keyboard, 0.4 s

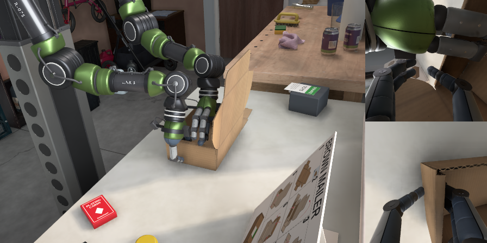R -49 582 816, 10 97 20, 42 -22 88, 4, tips 0 -10 143, 12 11 145, -12 11 144. L 10 502 776, -25 45 -86, 14 90 42, 21, tips 0 10 140, 12 -28 147, -12 -28 146. Base. Camera 607, -4 49 87, 100 8 0

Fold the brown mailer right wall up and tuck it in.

R> x4 L> f1 z38 thumb 0 15 0
